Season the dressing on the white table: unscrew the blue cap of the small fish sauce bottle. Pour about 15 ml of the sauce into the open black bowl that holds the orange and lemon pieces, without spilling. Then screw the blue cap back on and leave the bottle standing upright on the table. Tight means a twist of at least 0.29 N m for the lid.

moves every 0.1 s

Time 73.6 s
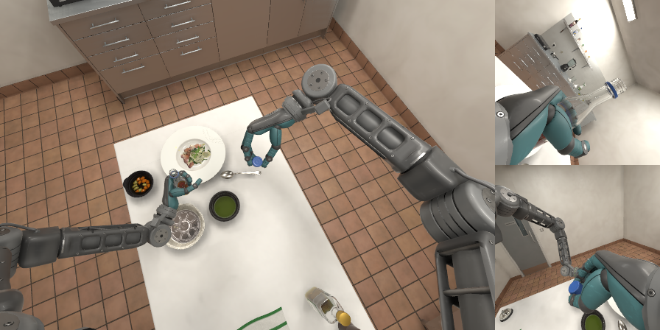C569 R506621298485569429402497517015t516532624i520566625m504558624r488558622e591588260 L453674307582497557557495418001t514487624i520471598m506470589r491470587e372610244 E511569

L480505503500487502500
L492503502500494501500
hold
hold
L486503500499493501500
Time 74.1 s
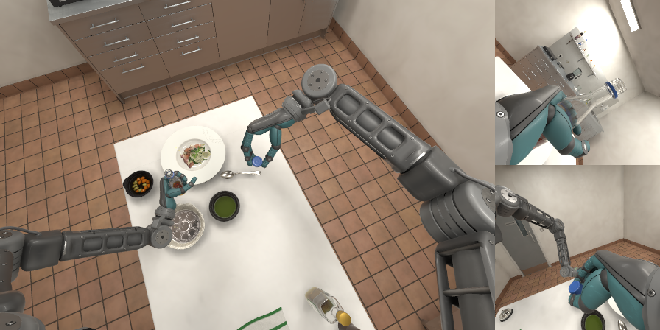C569 R506621298485569429402497517016t516532624i520566625m504559625r488558622e591588260 L449675308576498565565497424001t514487624i520471598m506470589r491470587e373611242 E511569

L470508501498485503500
L457512500498481505500
Rt504526490 L453513500498481507500e497499494
L449515499497481507500e497498495
L448515498496481507500e497499495
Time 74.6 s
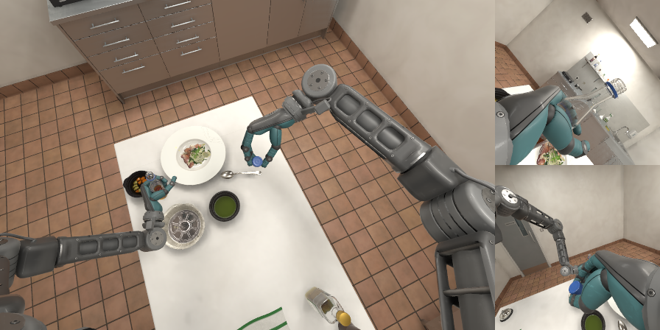C569 R506622299485569429402497517016t515532624i520566625m504559625r488558622e591588260 L425682309552507585586501448001t514487624i520471598m506470589r491470587e372612239 E511569

L447516498496481507500e497500494
L447515499497482507500e499501495
L448516499497482507500e500502496
L448515499496481507500
L448516499496481507500
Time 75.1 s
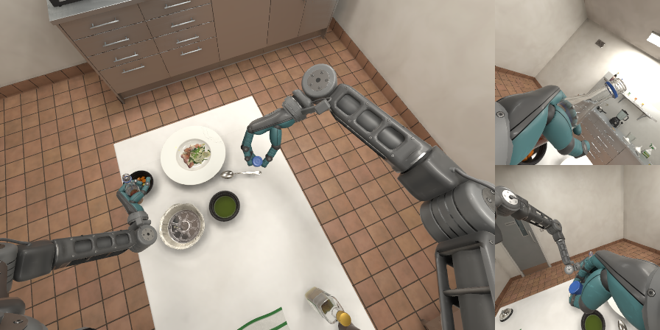C569 R506621298485569429402497517015t515532624i520566625m504559625r488558622e591588260 L397691308520517596597511478001t514487624i520471598m506470589r491470587e371612236 E511569

L448516499496481507500
L448517499496482508500
L449517498495482508500e507508501
L450517498493484509500e507507502
L454518497490486509500e506506502
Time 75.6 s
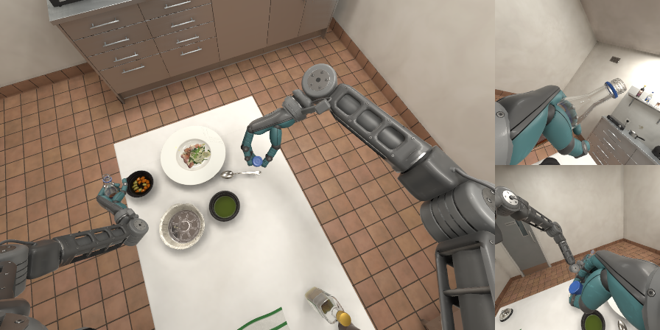C569 R506621299485569429402497517015t515532624i520566625m504559625r488558622e591588260 L370700308489526596597525505001t514487624i520471598m506470589r491470587e374616236 E511569

R500500500 L462518493486491510500
L474518491484496509500
L484516490482500508500
L491514490481503507500
L495513491481504507500
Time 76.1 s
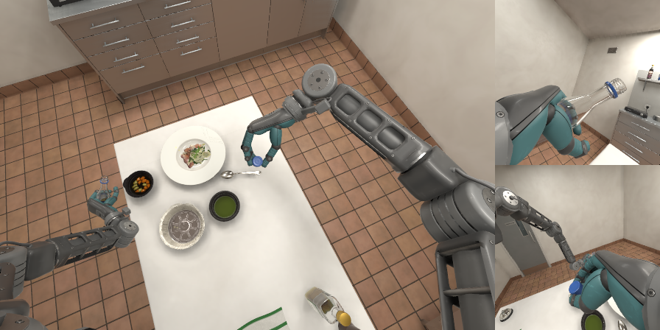C569 R506621299485569429402497517015t515532624i520566625m504559625r488558622e592588260 L359709302480550585592540498001t514487624i520471598m506470589r491470587e374616235 E511569

L496514491481504506500
L497516492480504506500
L496517492480504506500
L497518492480503506500e499496505
L497517493481503505500
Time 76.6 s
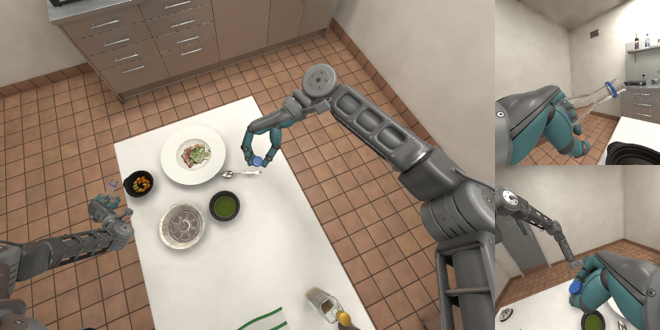C569 R506621298485569429402497517015t515532624i520566625m504559625r488558622e591588260 L357719297479573565586545477001t514487624i520471598m506470589r491470587e372613235 E511569

L497514496484502504500
L497512496487502504500
L499509497490501503500
L500506498493501502500
L500503499496500500500
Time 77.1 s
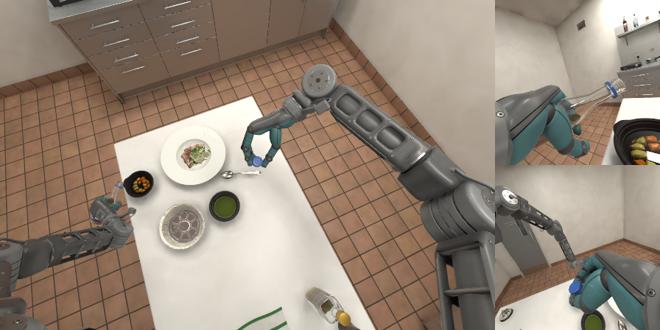C569 R506622298485569429402497517015t515532624i520566625m504559625r488558622e591588260 L356725295476582551583545467001t514487624i520471598m506470589r491470587e372613237 E511569

Rt505525490i500476490m500499499 L500501499498500500500
hold
hold
L504506499497500501500
L507512499494501502500e507512496
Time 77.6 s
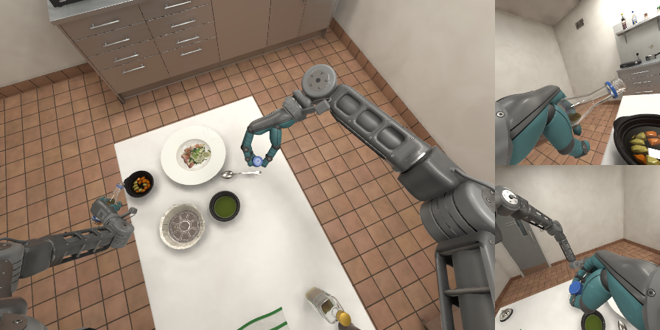C569 R506622299485569429402497517015t514532623i522565625m504559625r488558622e592588260 L357727295475584549582545465001t514487624i520471598m506470589r491470587e373614237 E511569

L507514499493501504500e509513495
Rt508525491m500499500 L502511498492500505500e507510496
L499507499493500504500e505507498
L499505499493500504500e504505498
L499501499494500504500e501502498
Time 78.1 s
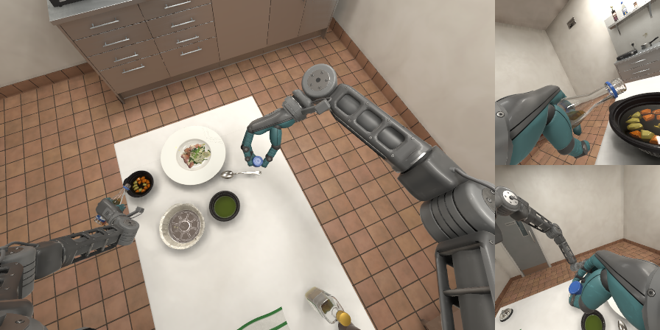C569 R506621298485569429402497517016t515532624i522565625m504559625r488558622e591588260 L358731294469587538579546459001t514487624i520471598m506470589r491470587e376618235 E511569

L500497500494500503500
L499495500495500503500
L499495500496500503500e497498496
L501496500497500502500e498500494
L500497499497500501500e498501494
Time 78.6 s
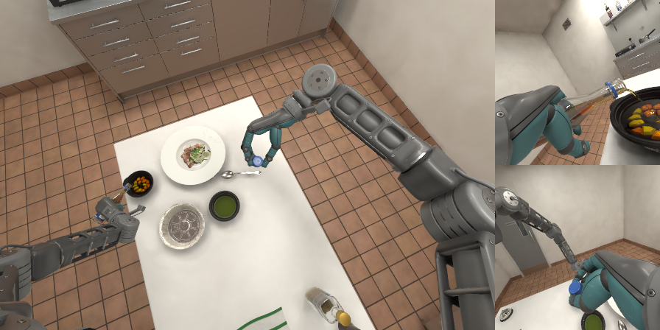C569 R506621298485569429402497517016t515532624i522565625m504559625r488558622e591588260 L358729293465588532577547456001t514487624i520471598m506470589r491470587e375618233 E511569

Le499500498
hold
hold
hold
hold
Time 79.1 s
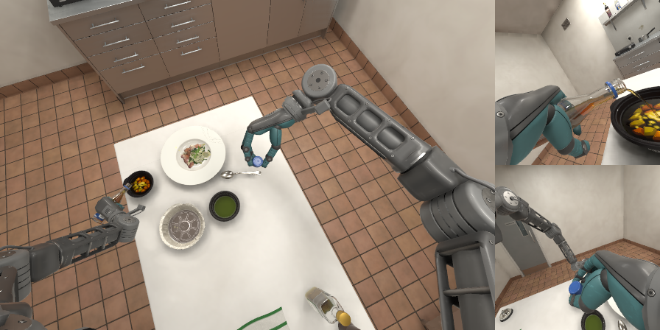C569 R506622299485569429402497517016t515532624i522565625m504559625r488558622e591588260 L358729293465588531576546455001t514487624i520471598m506470589r491470587e375618233 E511569

hold
hold
hold
hold
hold
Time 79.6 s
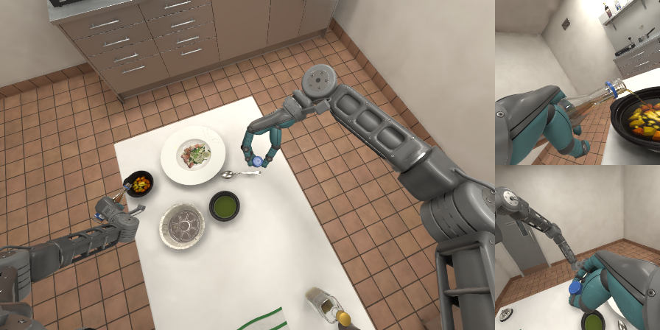C569 R506622298485569429402497517016t515532624i522565625m504559625r488558622e591588260 L358729293465588531576546455001t514487624i520471598m506470589r491470587e375618233 E511569

hold
L500500500501500500500
L500503500504500498500
L501506500507500495500
L501503500509500494500
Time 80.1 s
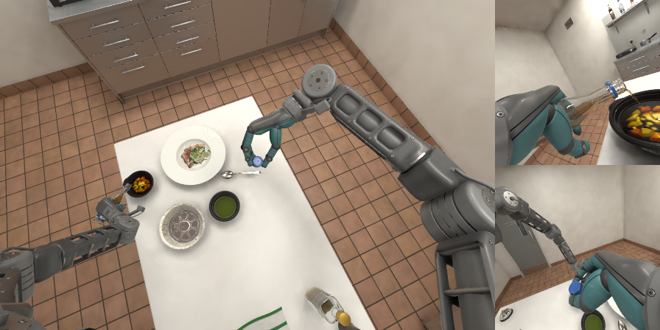C569 R506622298485569429402497517016t515532624i522565625m504559625r488558622e591588260 L358731294469587537578546458001t514487624i520471598m506470589r491470587e376619232 E511569

L500496501510500493500
L500491501510500494500
L500490501508500494500
L501492501506500496500
L500494501504500497500
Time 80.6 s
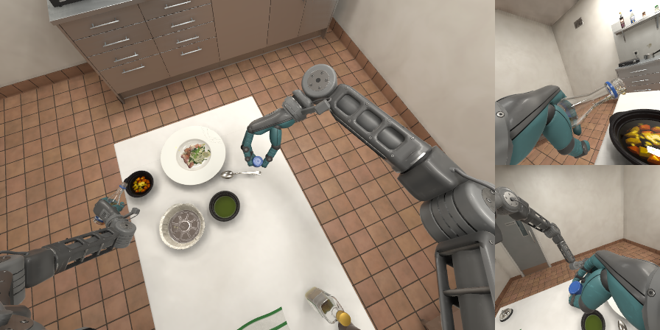C569 R506622299485569429402497517016t515532624i522565625m504559625r488558622e591588260 L359727295476584549583544465001t514487624i520471598m506470589r491470587e374617230 E511569

hold
L500499501501500500500
Rt508525490
hold
hold
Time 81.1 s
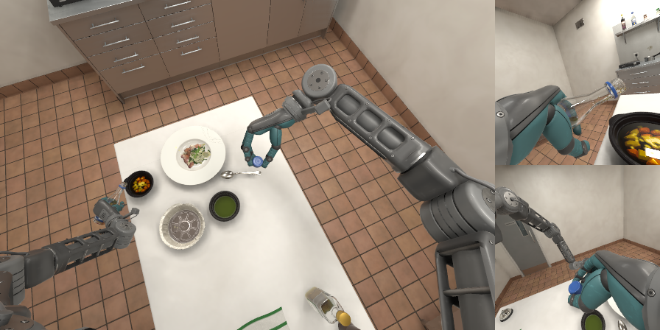C569 R506622298485569429402497517016t517531624i522565625m504559625r488558622e591588260 L359727295477583551583544466001t514487624i520471598m506470589r491470587e373617230 E511569

hold
hold
Rt504525490m501500500
hold
L499502499497500501500
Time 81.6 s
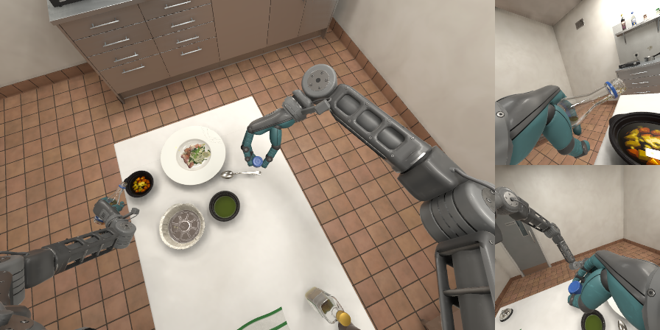C569 R506622299485569429402497517016t517531624i522565625m504559625r488558622e591588260 L359727295477583551583544466001t514487624i520471598m506470589r491470587e373617230 E511569

L499506499494500503500
L499508499493500504500
L500509498493500504500
L500508498493500505500
L500506499493500504500
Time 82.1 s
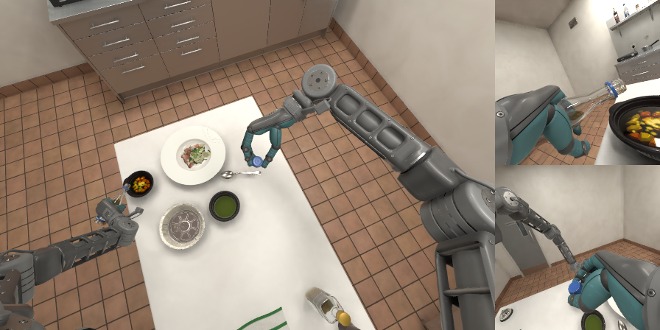C569 R506622298485569429402497517016t517531624i522565625m504560625r488558622e591588260 L358731294470586541579546460001t514487624i520471598m506470589r491470587e376619231 E511569

L500500500493500504500
Rt503525491 L499496500493500504500e497498497
L500494500494500504500e497499495
L500495499495500503500e497499495
L500496500497500502500e498499496
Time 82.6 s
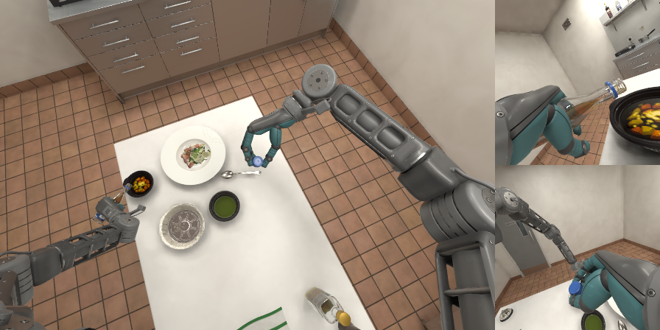C569 R506621299485569429402497517016t514531624i522565625m504560625r488558622e591588260 L358730293465588532576546455001t514487624i520471598m506470589r491470587e375619230 E511569

Rt507525490 L499497500498500501500e499500496
hold
hold
hold
hold
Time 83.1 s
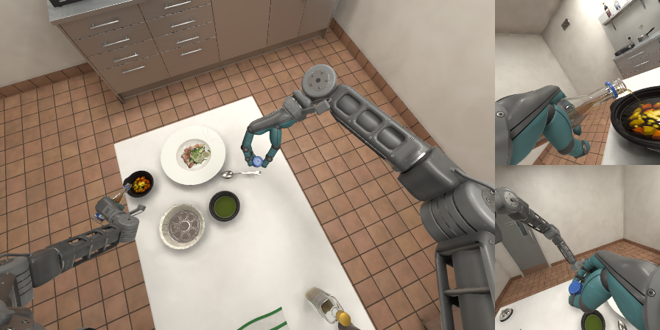C569 R506622299485569429402497517016t516532624i522565625m504560625r488558622e591588260 L358729293464588531576546455001t514487624i520471598m506470589r491470587e375619229 E511569

L500503501504500498500
L500506501507500495500
L500503500510500493500
L500497500511500493500
L500492501510500494500
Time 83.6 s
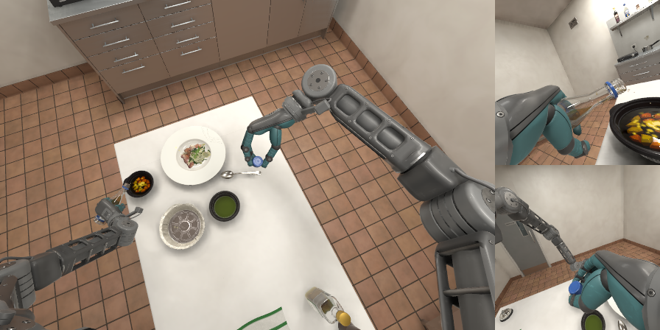C569 R506622298485569429402497517016t516532624i522565625m504560625r488558622e591588260 L358730294472586543580545462001t514487624i520471598m506470589r491470587e376620227 E511569

L501491502509500494500
L501492502507500496500
L500494501504500497500
hold
hold
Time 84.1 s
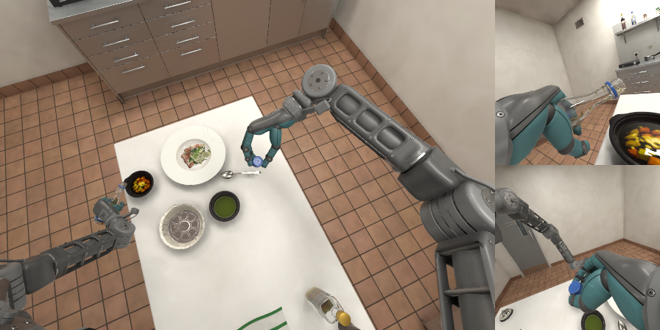C569 R506622299485569429402497517016t516532624i522565625m504560625r488558622e591588260 L358727295477583550583544466001t514487624i520471598m506470589r491470587e374618226 E511569

L500500500500500500500
hold
L500499500
hold
hold
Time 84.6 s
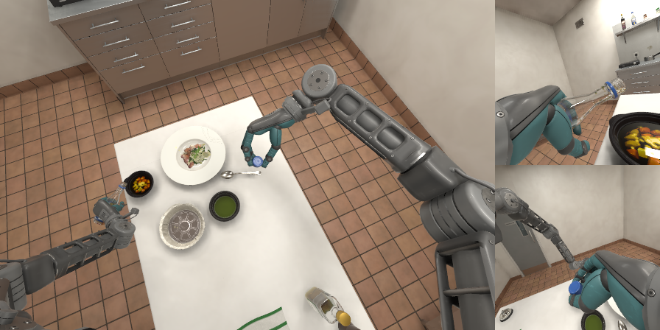C569 R506622299485569429402497517016t516532624i522565625m504560625r488558622e591588260 L359727295477583551583544466001t514487624i520471598m506470589r491470587e374618226 E511569

hold
hold
hold
hold
hold
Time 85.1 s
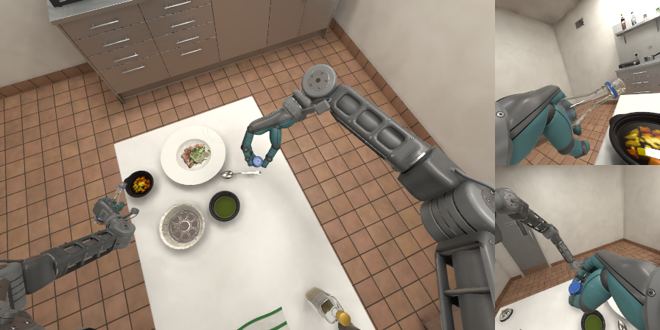C569 R506622298485569429402497517016t516532624i522565625m504560625r488558622e591588260 L359727295477583551583544466001t514487624i520471598m506470589r491470587e374618226 E511569

hold
hold
hold
hold
hold
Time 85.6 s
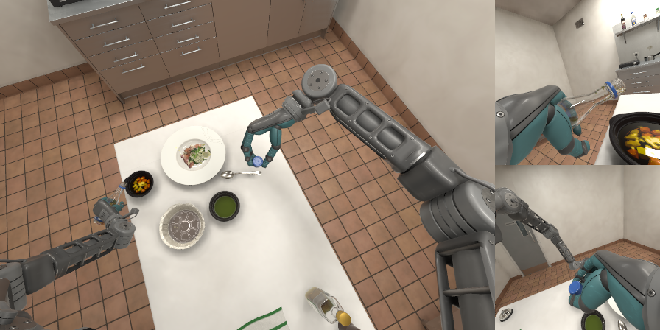C569 R506622299485569429402497517016t516532624i522565625m504560625r488558622e591588260 L359727295477583551583544466001t514487624i520471598m506470589r491470587e374618226 E511569

hold
hold
hold
hold
hold
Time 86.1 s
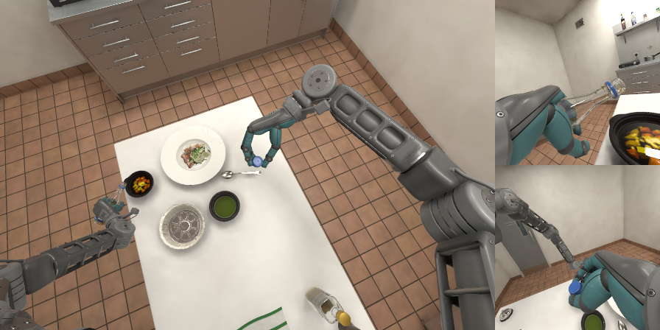C569 R506622299485569429402497517016t516532624i522565625m504560625r488558622e591588260 L359727295477583551583544466001t514487624i520471598m506470589r491470587e374618226 E511569

hold
L501495501505499499500
L501490503510499497500
L502485504514498496500
L501482506517498495500
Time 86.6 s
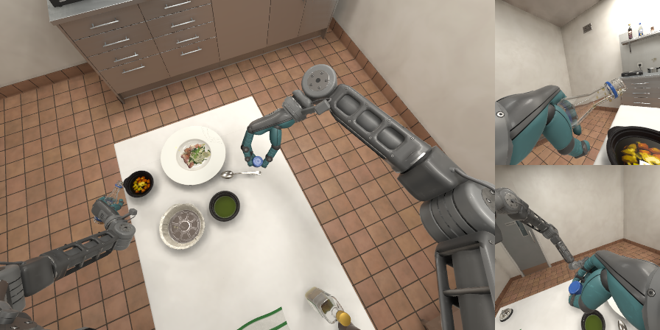C569 R506622299485569429402497517016t516532624i522565625m504560625r488558622e591588260 L359722297479576562586545474001t514487624i520471598m506470589r491470587e374618225 E511569

L503481507519497494500
L503482507519497494500
L504482508519496494500
Rt507525490 L503483508519496494500
L504484508518496494500
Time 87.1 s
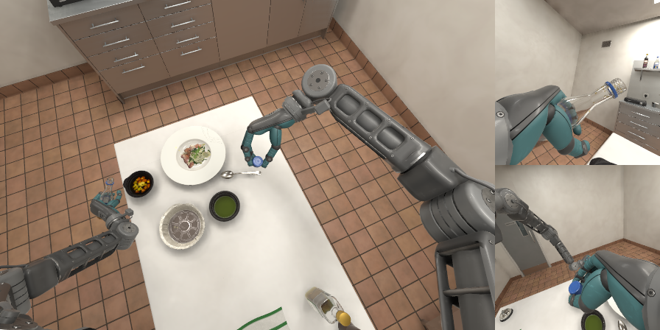C569 R506622299485569429402497517016t516532624i522565625m504560625r488558622e591588260 L361712301481553582591540495001t514487624i520471598m506470589r491470587e375620223 E511569

L505485509518496494500
L507485510518496493500
L511485510518497492500
R500500500498499500500 L520483509517501491500
R500500501497499499500 L531481508515505490500
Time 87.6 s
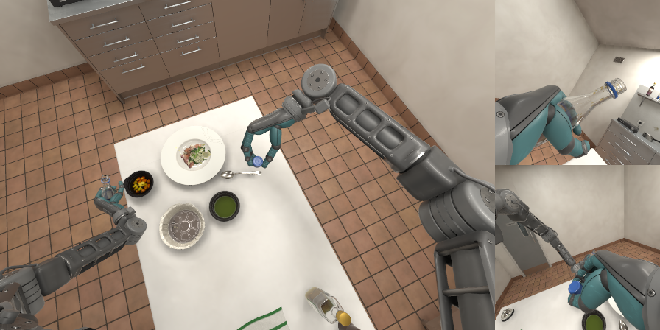C569 R506622299486568428401497516016t517531624i522565625m504560625r488558622e591589260 L368703307484528595596526508001t514487624i520471598m506470589r491470587e378623223 E511569

R500500501496500499500 L541481505511511491500e493494499
R501500501496500500500 L548481503507515492500
R500501501496500500500 L551482501505518493500
R500500500496500500500 L552482500504519493500
R500500500496500499500t504525490 L552483500503519493500
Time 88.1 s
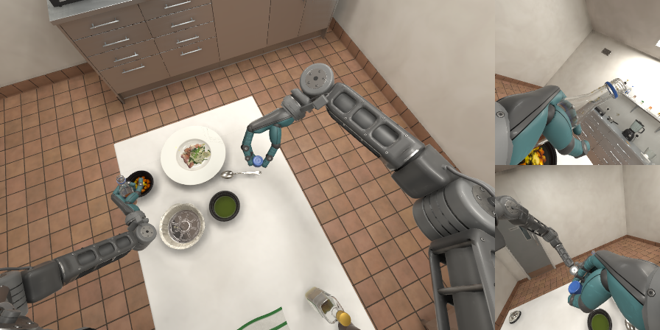C569 R506621299486563423401499516016t517531624i522565625m504560625r488558622e589589261 L394693308514517598598512484001t514487624i520471598m506470589r491470587e374619222 E511569

R500500501496500499500 L552483501503519493500e493492505
R500500501496500500500 L553483501503519493500
R500501501496500500500 L552483502504519494500
R500501501496500500500 L553483501503519494500
R500500500496499499500 L553483502503519493500
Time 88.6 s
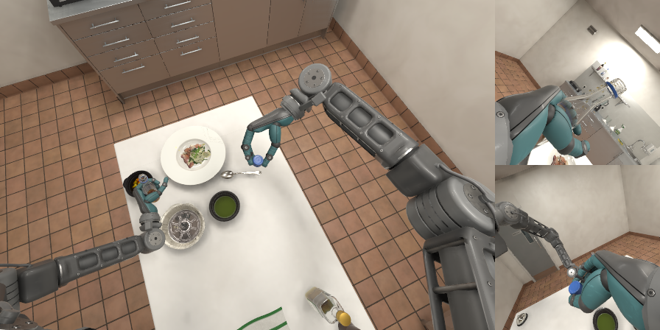C569 R506621299487557419401501516016t516532624i522565625m504560625r488558622e587590262 L422684308546508588589503454001t514487624i520471598m506470589r491470587e373617224 E511569

R500500500496499499500 L552483502504519493500
R500500501496500500500 L552484502504519493500e503501511
R500501501496500500500 L550484501503519494500e502500513
R500500501496500500500 L546485501502519495500
R500500500496500499500 L540488499501520496500
